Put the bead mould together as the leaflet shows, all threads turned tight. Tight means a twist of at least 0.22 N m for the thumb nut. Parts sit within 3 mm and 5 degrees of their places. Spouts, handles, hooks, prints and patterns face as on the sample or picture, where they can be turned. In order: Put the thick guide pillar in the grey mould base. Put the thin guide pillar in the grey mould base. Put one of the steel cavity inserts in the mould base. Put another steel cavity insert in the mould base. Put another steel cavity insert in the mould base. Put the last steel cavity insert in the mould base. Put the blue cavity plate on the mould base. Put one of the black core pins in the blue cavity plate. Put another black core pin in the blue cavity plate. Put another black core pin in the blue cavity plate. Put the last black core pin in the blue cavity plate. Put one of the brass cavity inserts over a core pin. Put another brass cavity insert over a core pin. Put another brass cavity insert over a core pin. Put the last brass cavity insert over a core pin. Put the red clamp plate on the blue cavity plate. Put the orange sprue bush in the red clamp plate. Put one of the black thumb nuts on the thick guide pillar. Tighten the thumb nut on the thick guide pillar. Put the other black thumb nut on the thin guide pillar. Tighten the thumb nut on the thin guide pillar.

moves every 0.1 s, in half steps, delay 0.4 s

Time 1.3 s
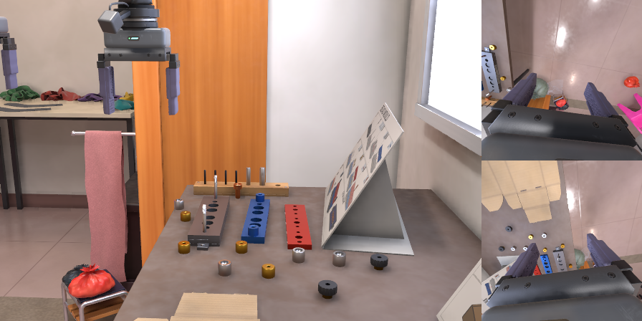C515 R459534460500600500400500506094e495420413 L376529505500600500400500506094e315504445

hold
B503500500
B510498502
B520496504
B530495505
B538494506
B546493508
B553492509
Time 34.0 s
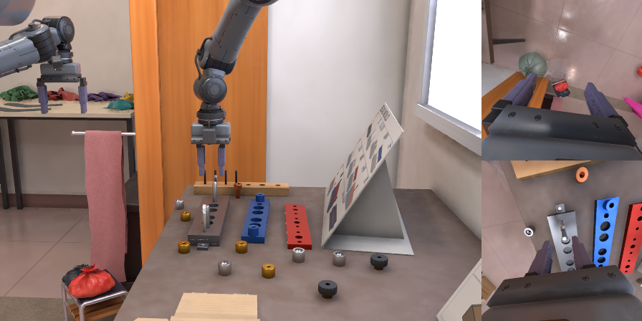C515 R480591571501600500600499494040e509476521 L380557603500600500400500495094e326531536

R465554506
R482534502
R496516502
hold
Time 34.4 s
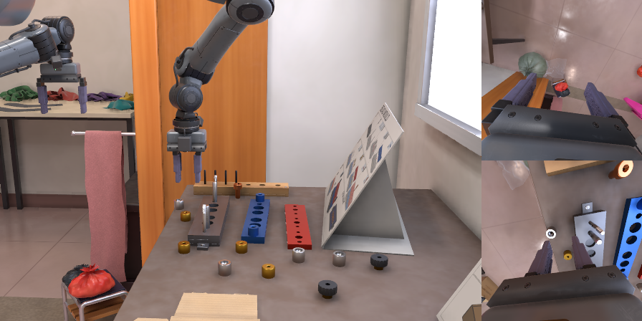C515 R464599574500600499600500494040e504486529 L379557603500600500400500495094e326531536

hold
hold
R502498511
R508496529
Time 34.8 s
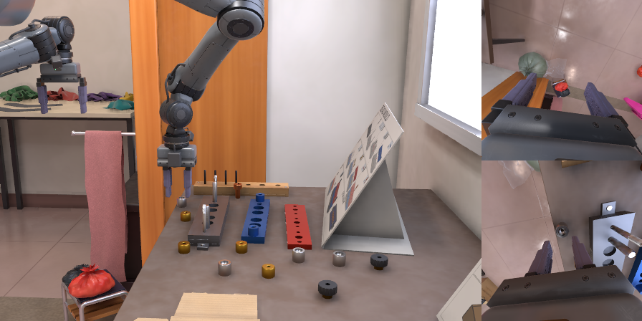C515 R459608575500600499600500494040e500492533 L379557603500600500400500495094e326531536

R512494551
R516496563
R514502552
R507506533
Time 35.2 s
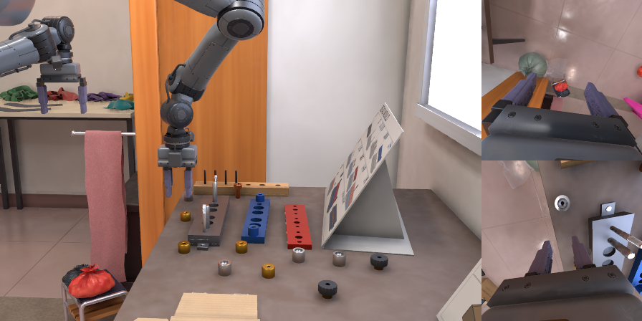C515 R460608577500600499600500494040e499493534 L379557603500600500400500495094e326531536

R503506514
hold
hold
R504498505
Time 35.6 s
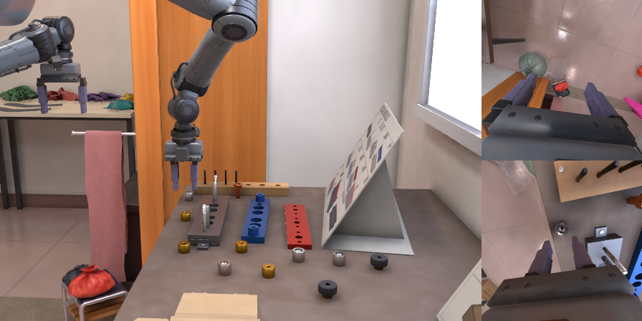C515 R463607588500600499600500494040e496494539 L379557603500600500400500495094e326531536

R504496512
R504498517503500499500
R505504515
hold
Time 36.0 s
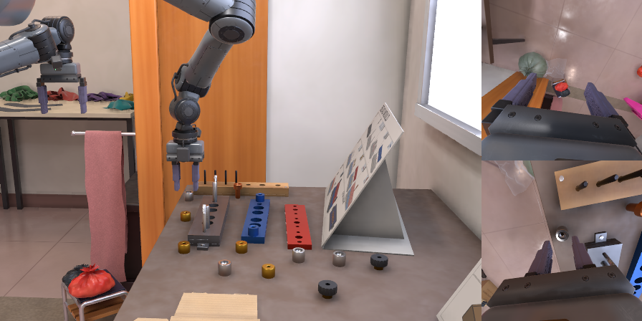C515 R463608589500600499600500494040e495495539 L379557603500600500400500495094e326531536

hold
R500500500
hold
R500502500
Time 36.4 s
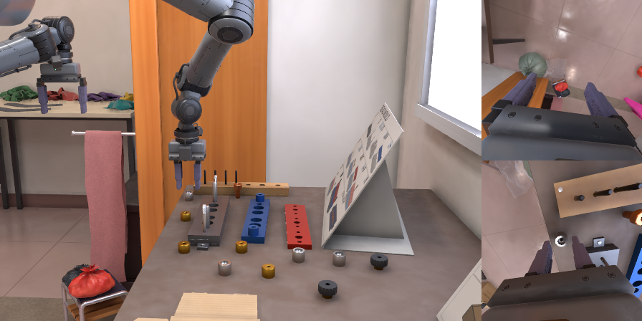C515 R464608593500600501600500494040e494495541 L379557603500600500400500495094e326531536

R500510500
R499520502
R499524502
R500522500
hold
R500504500
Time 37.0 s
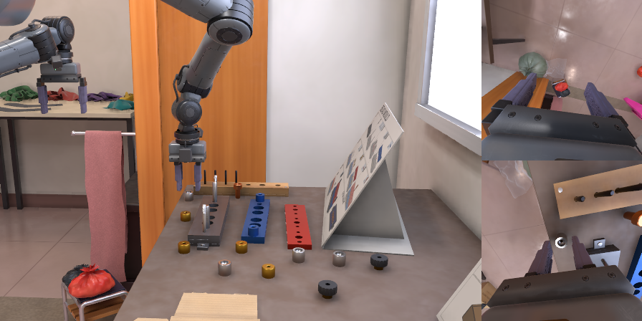C515 R464610593500600500600500494040e494495541 L379557603500600500400500495094e326531536

hold
R500500500500500500460
hold
hold
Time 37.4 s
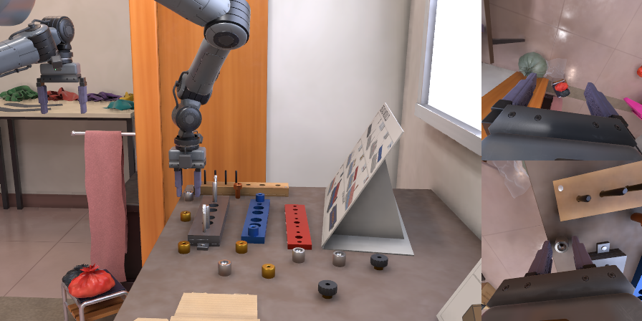C515 R464613593500600501600500494040e492498541 L379557603500600500400500495094e326531536

hold
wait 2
R502492501
R502480501
R504464493
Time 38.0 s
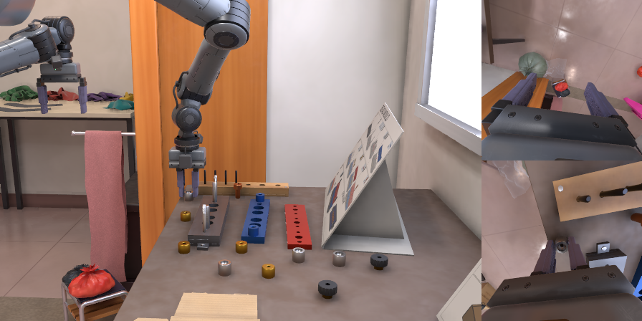C515 R464613593500600501600500494026e492498541 L379557603500600500400500495094e326531536

R513450480
R525438461
R534430448
R538432441
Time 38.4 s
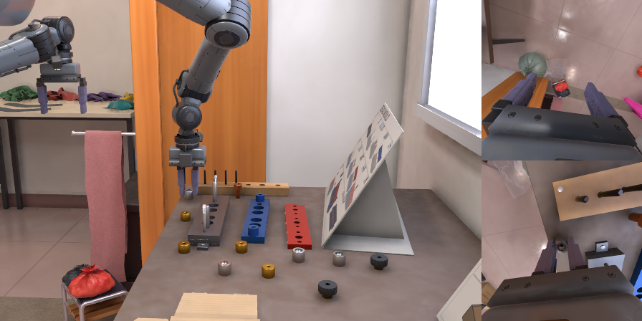C515 R464611593500600501600500494025e493497541 L379557603500600500400500495094e326531536

R540438438497500501500
R540454438
R538480441
R533508445
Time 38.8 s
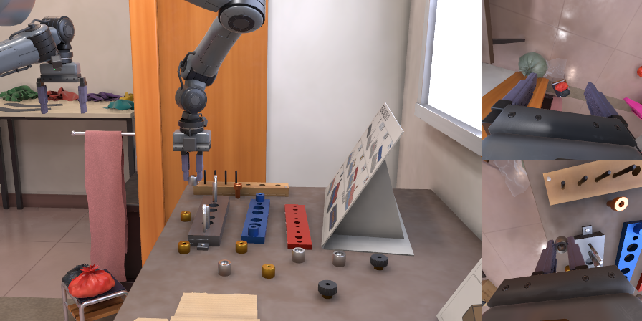C515 R469598585500600501600500494025e502487533 L379557603500600500400500495094e326531536

R529528452
R523548465
R514566483
R503566495
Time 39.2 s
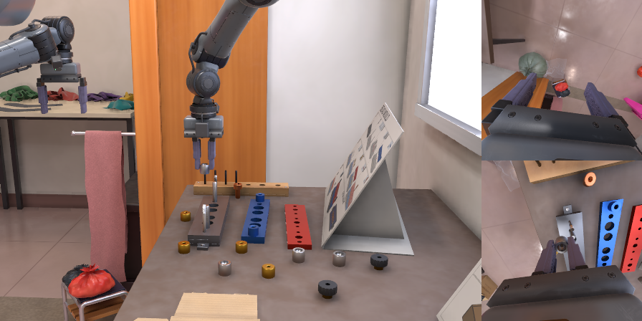C515 R478588571500600500600500494025e509475521 L379557603500600500400500495094e326531536

R500548500
R500526500
hold
hold
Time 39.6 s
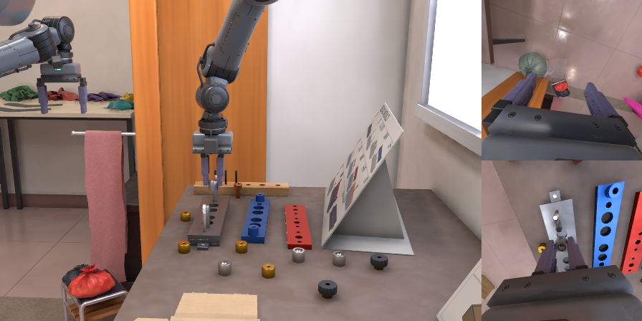C515 R483601563500600499600500494025e509479519 L379557603500600500400500495094e326531536

hold
R500500500
R501504498
R501506498
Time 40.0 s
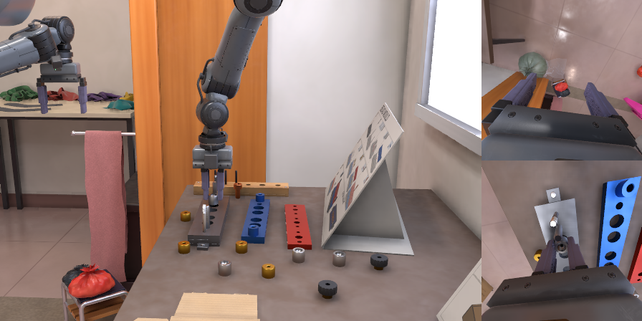C515 R482606564500600500600500494025e508481520 L379557603500600500400500495094e326531536

R500508500
R500510500
R500510500e498500506
R500510500e497502508
R500508500e497504508
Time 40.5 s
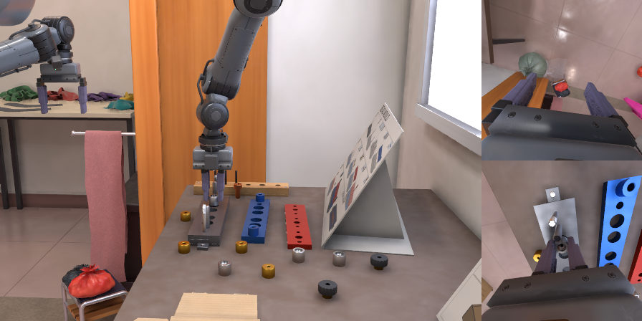C515 R483606563500600500600500494025e508481520 L379557603500600500400500495094e326531536

R500506500e499504502
Re499502502
R501502498
hold
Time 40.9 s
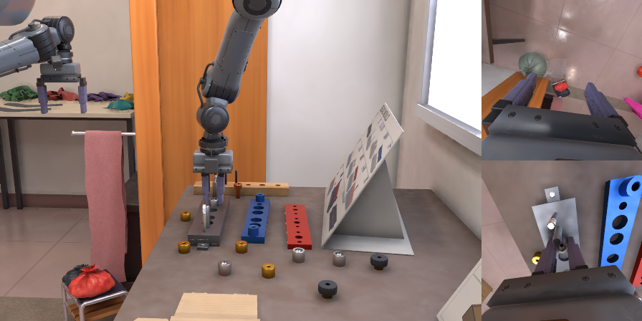C515 R483609563500600500600500494025e507482522 L379557603500600500400500495094e326531536

hold
R500500500
hold
hold
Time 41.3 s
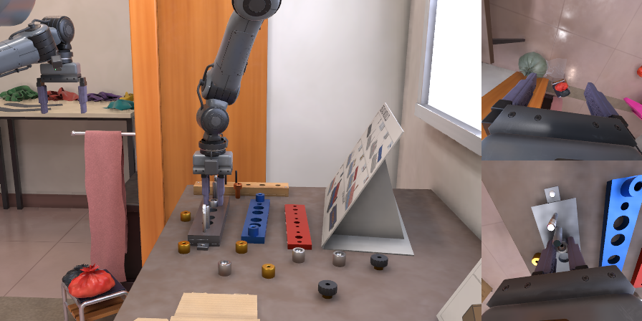C515 R482609563500600500600500494025e507482522 L379557603500600500400500495094e326531536

hold
R500500500500500500511
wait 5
R500496500
R500486500
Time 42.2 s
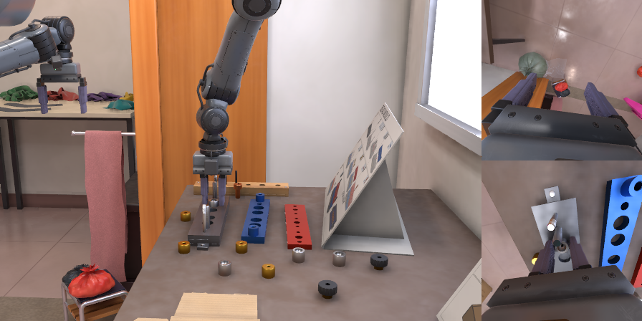C515 R482609563500600500600500494036e507482522 L379557603500600500400500495094e326531536

R505476496500500500504
R513474484
R523478468
R537490443
R551500426
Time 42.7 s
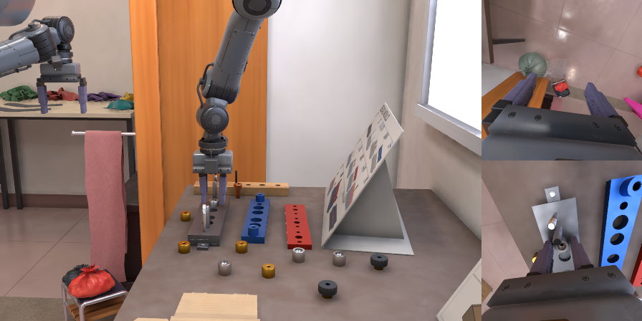C515 R482608563500600500600500494036e507481521 L379557603500600500400500495094e326531536

R557502420
R558502418
R558502418
R559502417
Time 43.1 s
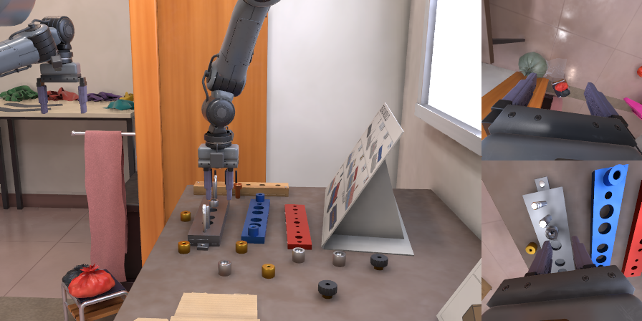C515 R488604556500600500600500494040e510475516 L379557603500600500400500495094e326531536

R559502417
R558504418
R558504418
R559502417
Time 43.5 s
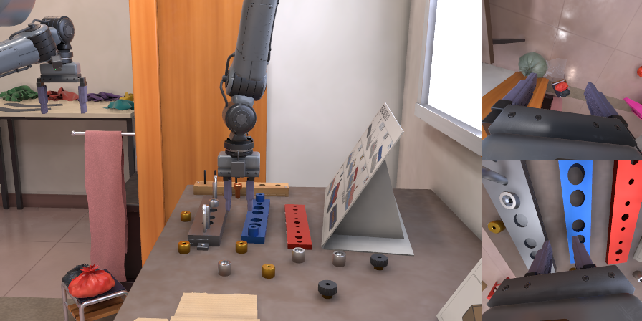C515 R500604538500600500600500494040e512466508 L379557603500600500400500495094e326531536

R559502417
R556504422
R551506428
R541510441
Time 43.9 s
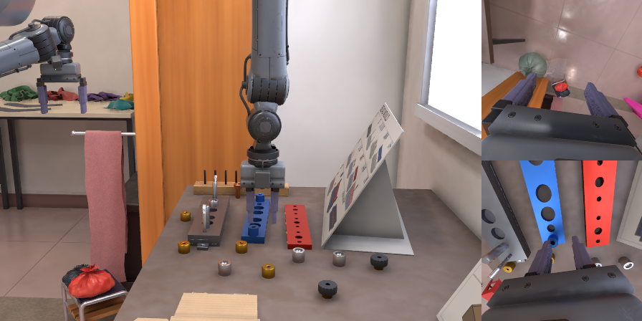C515 R515605517500600500600500494040e512460504 L379557603500600500400500495094e326531536

R524516463
R511516483
hold
hold
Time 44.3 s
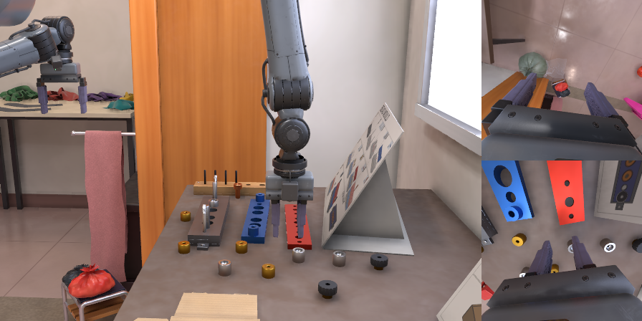C515 R527606500500600500600500494040e512462503 L379557603500600500400500495094e326531536

R502500501
hold
R500504500
R500512500
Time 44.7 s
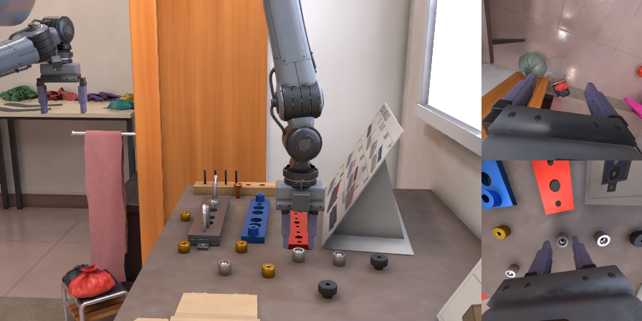C515 R529608496500600500600500494040e512465504 L379557603500600500400500495094e326531536

R500520500502502501500
R500522500
R500518500
R500510500
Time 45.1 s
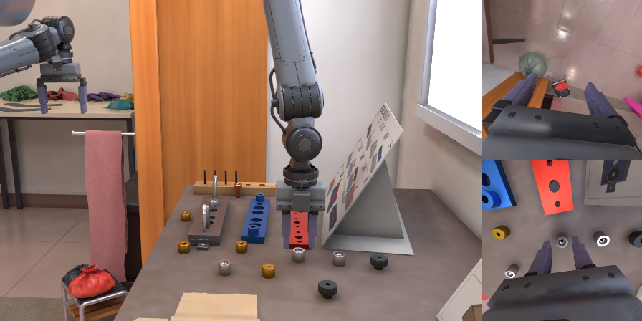C515 R529609497500600500600500494040e512465504 L379557603500600500400500495094e326531536

hold
hold
R502500501498500499460
hold
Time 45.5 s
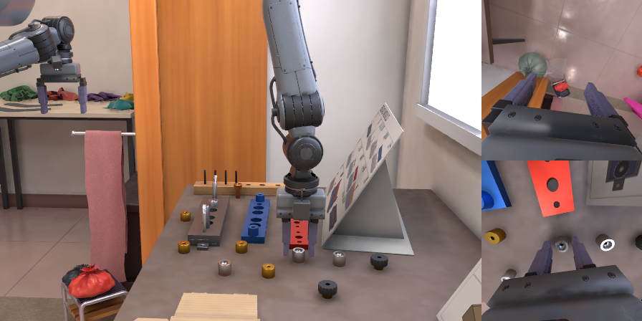C515 R529613497499600501600501493040e512470504 L379557603500600500400500495094e326531536

hold
hold
hold
hold
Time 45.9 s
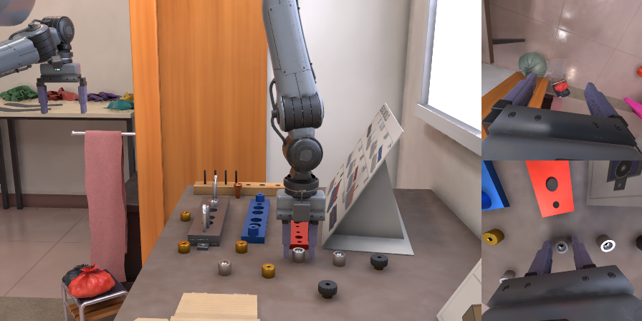C515 R529613497500600500600500493040e512470505 L379557603500600500400500495094e326531536

hold
hold
R500494500
R500484500
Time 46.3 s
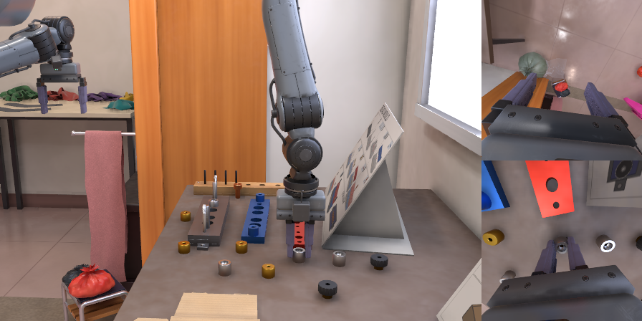C515 R529613497500600500600500493025e512470505 L379557603500600500400500495094e326531536

R495474504
R482468512
R465466525
R446466539
R433468552
R425468556e499468483
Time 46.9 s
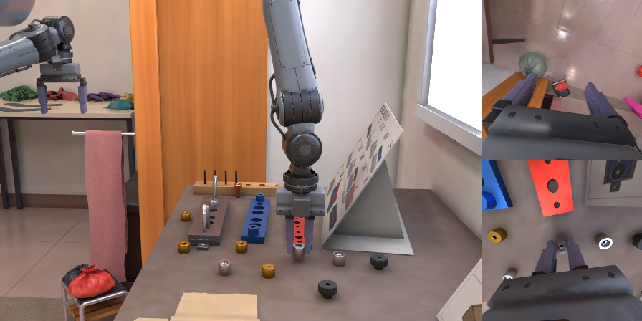C515 R529610497500600500600500493025e512467504 L379557603500600500400500495094e326531536

R422468557e499476487
R424468555502500501500e498482492
R426468555
R424468558
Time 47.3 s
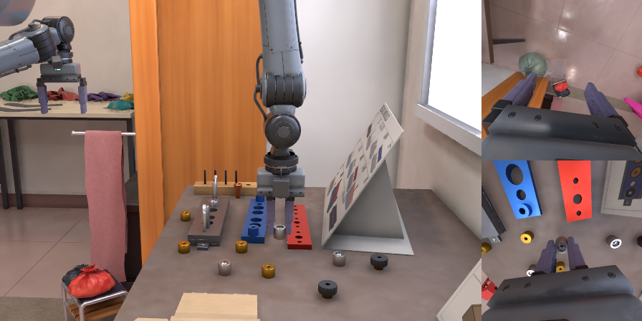C515 R516602507500600500600500493025e512456501 L379557603500600500400500495094e326531536

R426472555
R427478553
R435492548
R451512539
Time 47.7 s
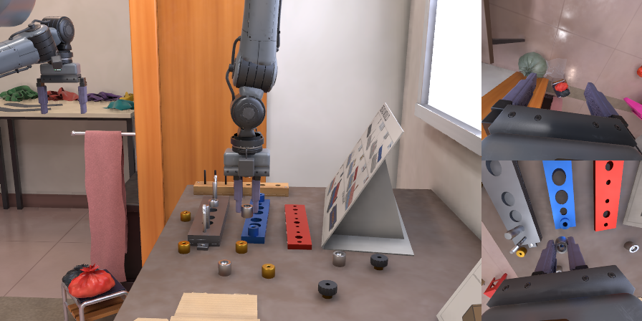C515 R499595519500600501600500493025e512453500 L379557603500600500400500495094e326532537

R468534524
R483556511
R495562504
R500548500
